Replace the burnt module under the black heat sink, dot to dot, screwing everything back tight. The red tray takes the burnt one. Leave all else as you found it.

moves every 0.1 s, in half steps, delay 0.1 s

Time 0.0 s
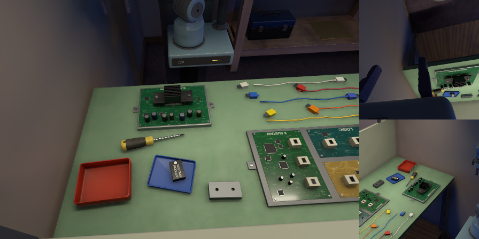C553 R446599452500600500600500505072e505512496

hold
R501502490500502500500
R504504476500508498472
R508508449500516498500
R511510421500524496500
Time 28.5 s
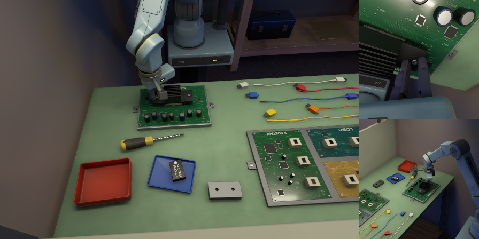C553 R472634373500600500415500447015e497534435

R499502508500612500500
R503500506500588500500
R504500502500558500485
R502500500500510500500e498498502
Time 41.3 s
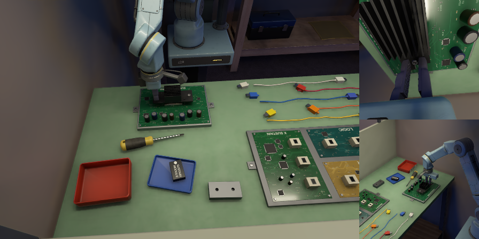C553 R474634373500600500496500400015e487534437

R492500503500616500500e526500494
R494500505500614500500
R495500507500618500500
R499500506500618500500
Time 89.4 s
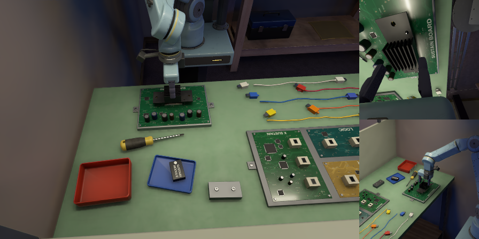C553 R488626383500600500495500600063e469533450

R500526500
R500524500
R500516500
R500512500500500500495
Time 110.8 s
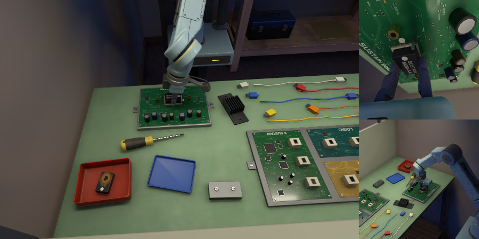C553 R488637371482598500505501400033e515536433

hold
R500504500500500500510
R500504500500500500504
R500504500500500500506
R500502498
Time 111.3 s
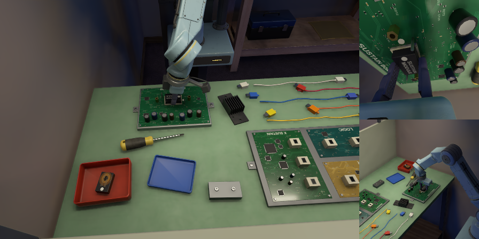C553 R488637371482598500505501400040e515536433

R500498498
R500492498
R500484500500500498500
R500476502499500494500
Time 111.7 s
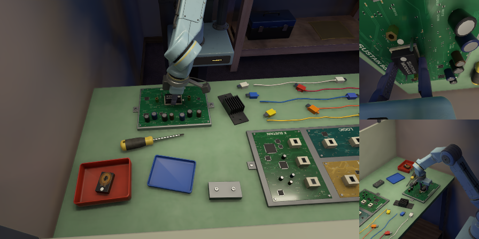C553 R488637370482598500505501400040e515536433

R499478506499500490460
R499488512501500486500
R499498514501502484500
R499504516501500484500
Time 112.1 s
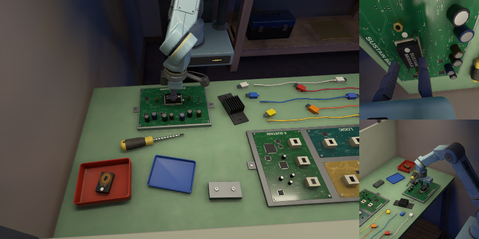C553 R488633372489599500505500400031e511533436

R499506514501500486500
R499506508501500492500
R500504504502500496500
R502506502500500498500
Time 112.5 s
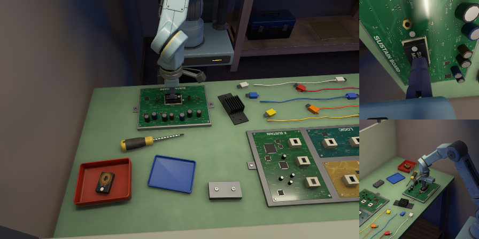C553 R488634375499600500504500400000e507532437

R500508500
R500512500
R500516500
R500522500
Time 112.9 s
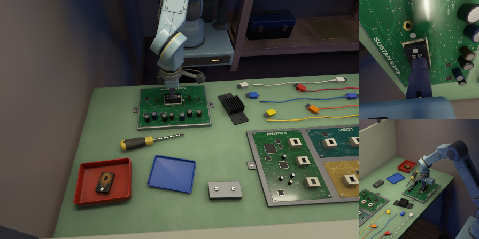C553 R488635375500600500504500400000e506533436

R500530500
R500534500
R500536500
R500540500
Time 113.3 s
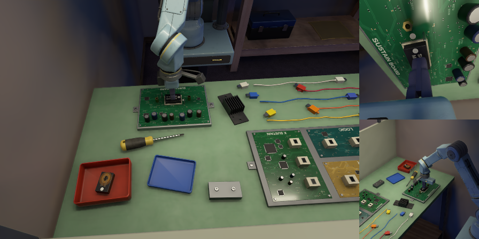C553 R488636375500600499504499400000e506533436

R500544500
R500546500
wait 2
R500540500
R500534502502500500514
R500522502
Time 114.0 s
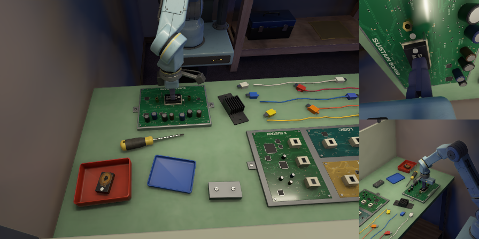C553 R488636375500600499504499400000e506533436

R500510502
R501504508
R501498508
R502490504502494500500
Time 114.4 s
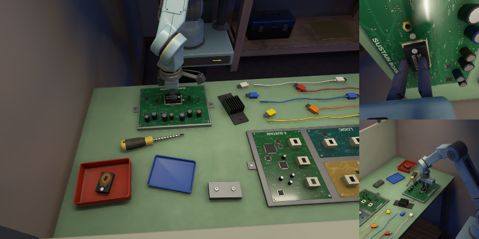C553 R488636375500600500504500400020e506533436

R506480499500484500500
R514466499500464500500
R528456500500446500500
R558460495500434500500
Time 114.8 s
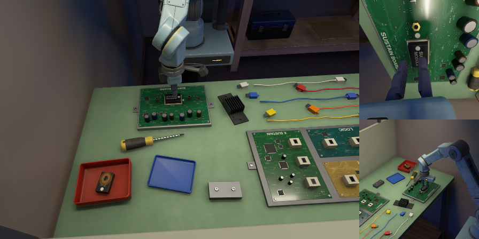C553 R490630375500600500524500403020e506531439

R589470488500426500540
R613482484500422500540
R625488483500424500540
R631498482500424500534
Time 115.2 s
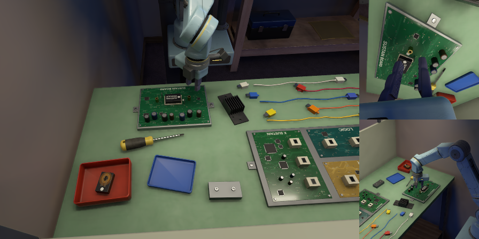C553 R511624372500600500572500430035e509529442

R631506484500422500500
R621512487500422500500
R608518491500424500500e524524472
R574528497500428500500
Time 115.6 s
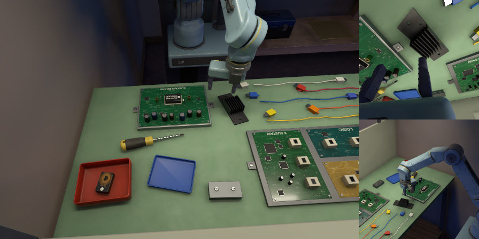C553 R538625369500600501598501483063e518533437

R543538504500434498500
R519536508500450498500
R505526508500468500500
R498512504500484500500
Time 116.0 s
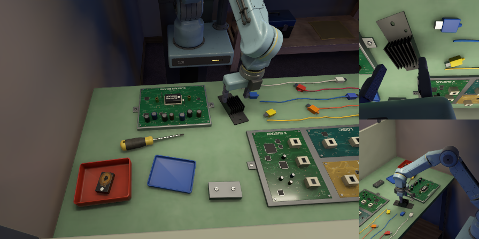C553 R547632370500600501596500526063e519537432

hold
hold
hold
R500504500
R500510500
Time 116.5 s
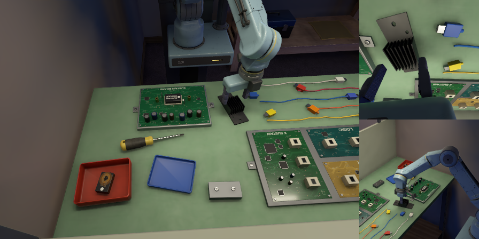C553 R547633370500600501595500531063e518537432

R498520500
R498524498
R498526498
R500526500
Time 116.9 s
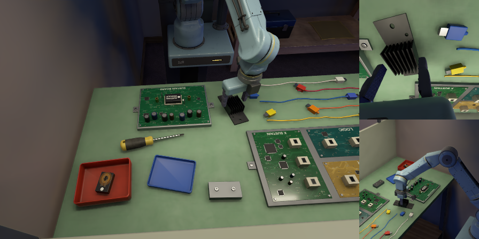C553 R546637370500600501595500531063e519539430

R500520500
R500512500498500500496
R496504498
R494500499
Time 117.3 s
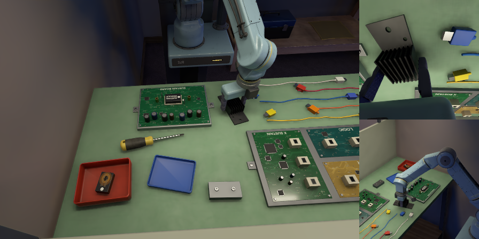C553 R546641370500600500595500530061e519540429

R494500499
hold
hold
R500500500500500500485
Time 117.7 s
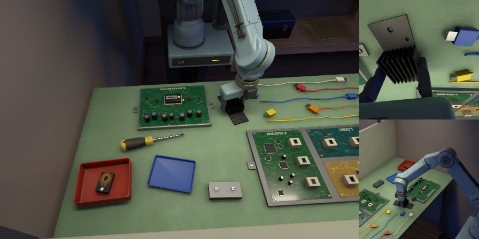C553 R545641369500600500595500530059e519540429

hold
hold
hold
hold
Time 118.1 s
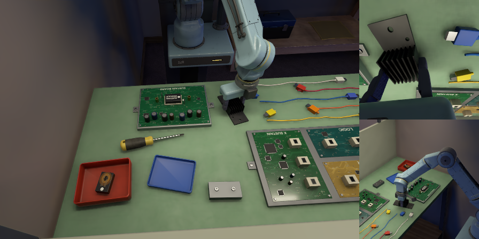C553 R545641369500600500595500530051e519540429

hold
R500500500500500500490
hold
hold
hold
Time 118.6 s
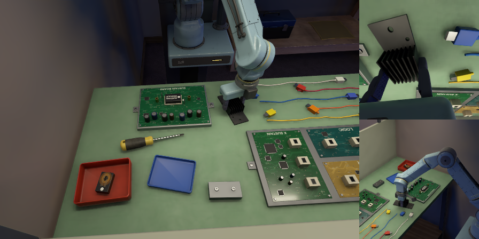C553 R545641369500600500595500530051e519540429

hold
R500494500
R500484500
R500468500
R500456500500498500500
R498448502500490500500
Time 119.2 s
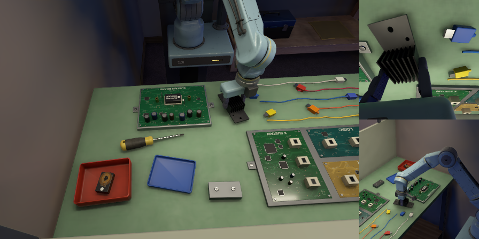C553 R545638369500600500595500530051e518539430

R494446505500480500500
R479452510500466500500
R459462514500454500500
R429476518500450500500
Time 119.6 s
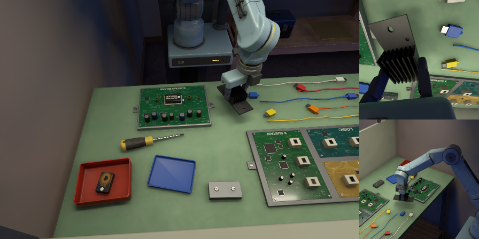C553 R543627370500600500589500545051e515534435

R407486520500450500500
R391490522500448500500
R389494522500448502500
R386500522500448502500
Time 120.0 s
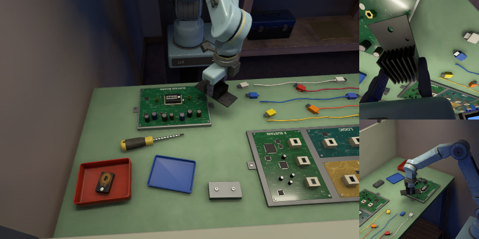C553 R525623375501600500566500575051e503529441

R385504520500448500500
R391508518500448500500
R399514517500448500500
R423520513500450500500
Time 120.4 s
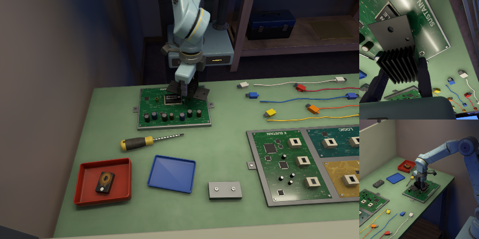C553 R500624380500600500532500595051e491527447

R450522506500456502500
R476518502500466502500
R490512501500478500500
R498506500
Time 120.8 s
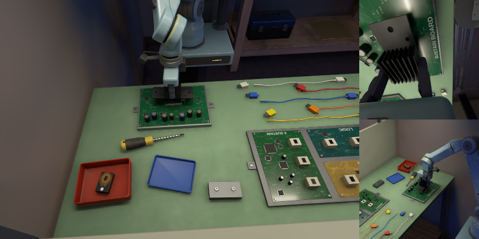C553 R488628381500600501500499600051e483529447

R500502500500498500500
hold
R500498500
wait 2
R500502500
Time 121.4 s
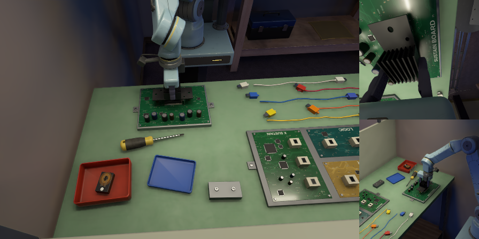C553 R488629382500600501496499600051e482529447

R500506500
R500508500
R500508500
R500508500
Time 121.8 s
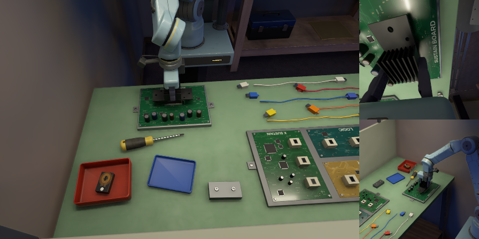C553 R488631382500600501496499600051e482530446

R500510500
R500510500500500498500
R500506500
R500502500
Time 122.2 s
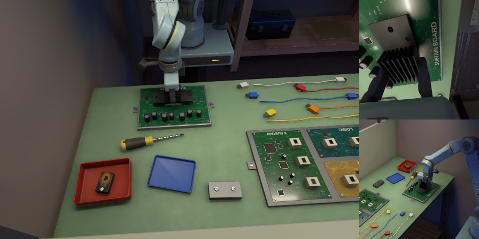C553 R488633382501600501496499600051e482531445

hold
R500502500
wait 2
R500502500500500500510
R500502500500500500506
hold
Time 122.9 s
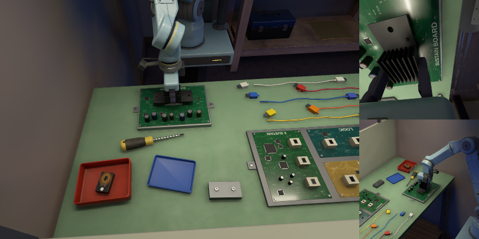C553 R488633382501600500496500600052e482530445

hold
R500500502500500500503
R500500504
R500496504
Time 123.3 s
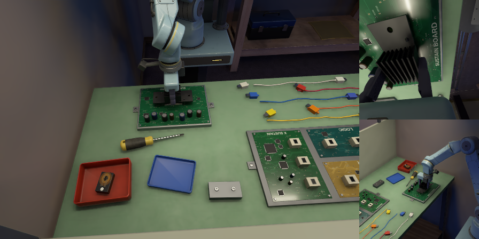C553 R488633382501600500496500600060e481531445

R500490502e495496507
R500478502
R498464500
R503462492500496500500
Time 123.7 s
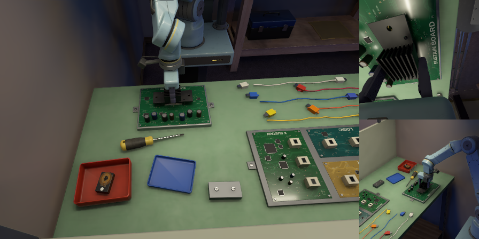C553 R488631382501600500496500600060e481529447

R508470477498490502500
R514484453492482505460
R523494422486470505460
R531500397485462507460
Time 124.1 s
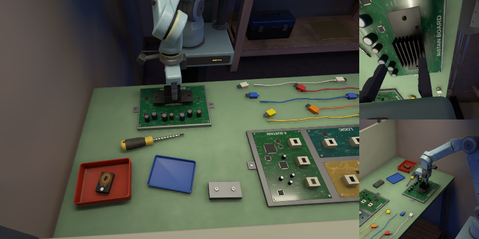C553 R489624377499600497488502599060e482529447

R534500387483458510465
R536500380481456512500
R536502384483458514500
R536504382483456516500
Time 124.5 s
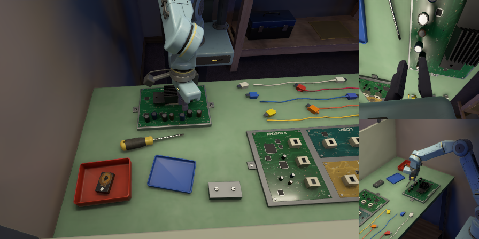C553 R496624353495599484458512590019e484538433

R536510382483456518500
R536516380482458520500
R540520380482458520500
R536520386486460519500
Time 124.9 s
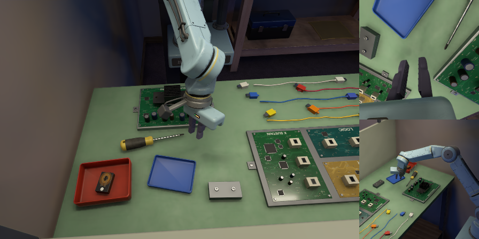C553 R504626327490595470430514570019e491552418

R533520395486462521500
R530520405486464521500
R525522419488466521500
R518528436490470521500
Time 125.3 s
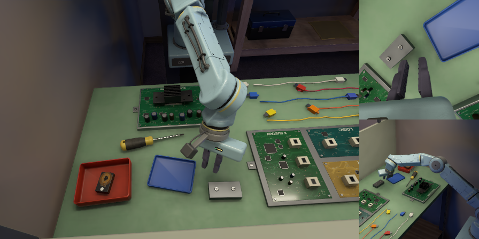C553 R511631304486590458411508546019e502572405

R511524463491478515500
R505514484493488509500
R500506496
R502504498500498500500
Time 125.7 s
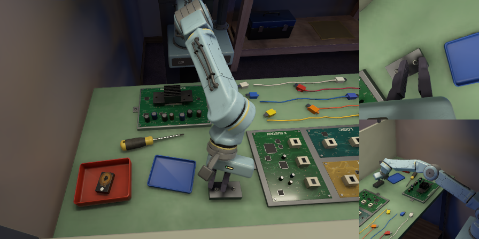C553 R514635295484585450405500530019e507582400

hold
hold
R500504500
R500506500
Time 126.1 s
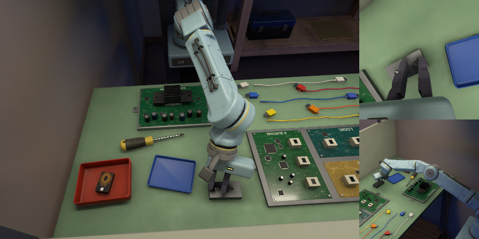C553 R514636295484585450404500529019e507583400

R500510500
R500512500
R500510500
R502506500500500500495
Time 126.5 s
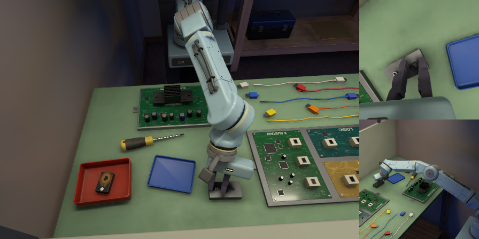C553 R514638295484585450404500529019e507584400

R504502498
R506500497
hold
R502500500
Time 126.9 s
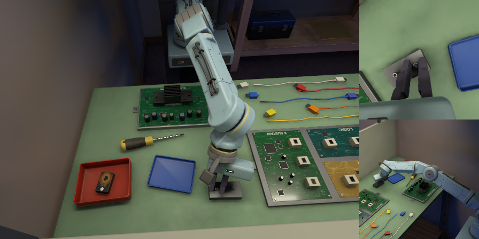C553 R515639295484585450404500529014e507585400

R500500500500500500486
hold
R500500500
hold
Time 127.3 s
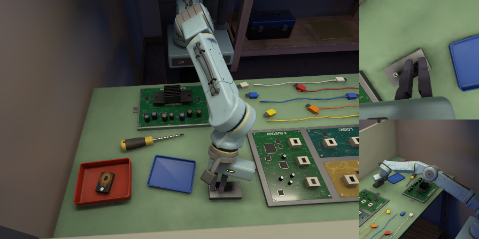C553 R515639295484585450404500529010e508585400

hold
hold
R500496500
R500490500
R500482500
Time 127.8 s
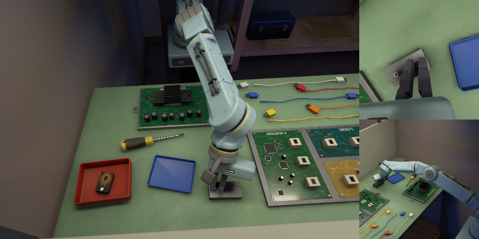C553 R515638295485585450404500529009e508585400

R498474502500504498500
R491470515503516494500
R483472534509532485500
R469476555512550477500
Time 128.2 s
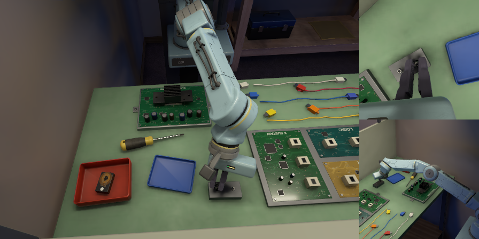C553 R514633296484586452406501534009e508582401

R460482572515564471500
R459484582519572470500e458444528
R459484584520576472500e460448530
R457482584520578476500
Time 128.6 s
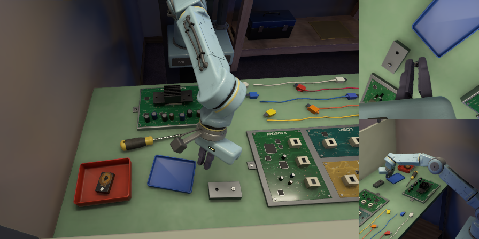C553 R507629310484594469432512573009e501569406

R457482584521578482500
R457484586521580486500
R459484586521582488500
R461488584522580494500
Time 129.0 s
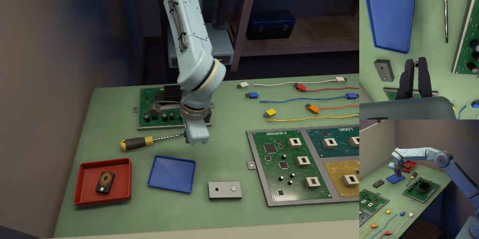C553 R497625329486599492487507599009e495558413

R459492582524580500500
R459496582525580506500
R461498582523578508500
R461500582523578512500
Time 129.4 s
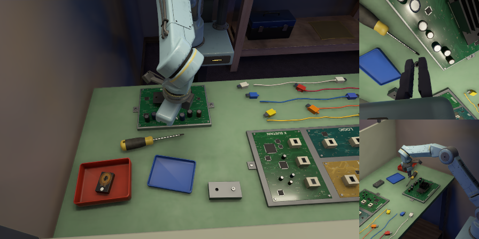C553 R489623347490598516547491588009e492551418

R459498582526580518500
R461500578526576524500
R462502576526572526500
R469510561524562524500
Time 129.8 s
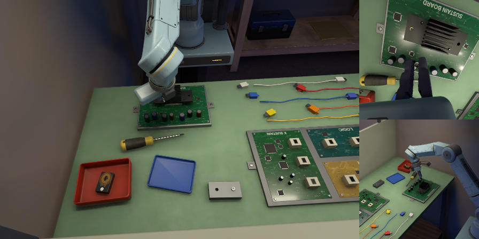C553 R480622365493592538589488544009e491547422

R476522544520550520500
R488532525513532513500
R495532508507514507500
R498524500502504504500
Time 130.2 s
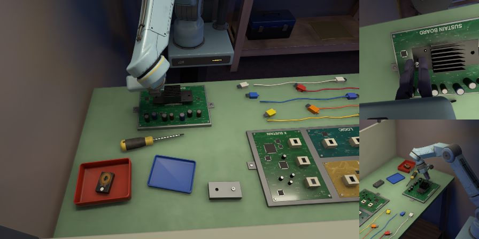C553 R475626376498585552600498507009e491548422

R500514500
hold
hold
R500500498
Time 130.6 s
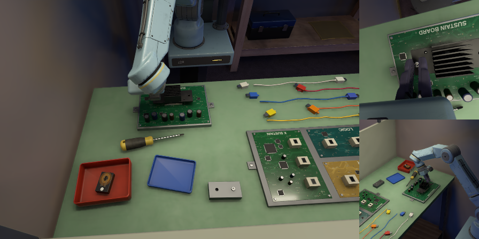C553 R475630376497585553600500505009e491549420

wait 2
R500502500
R500504500
R500508500
R500510500500502500500
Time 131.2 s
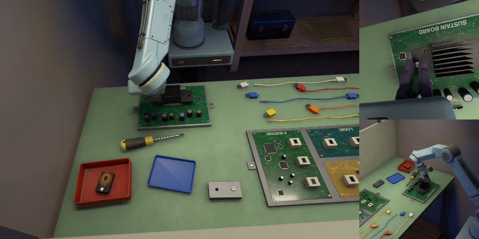C553 R475630376497585553600500505009e491550420

R500510500500506500500e488504499
R500508500500514500500
R502506500500530500500
R502504498500544500500
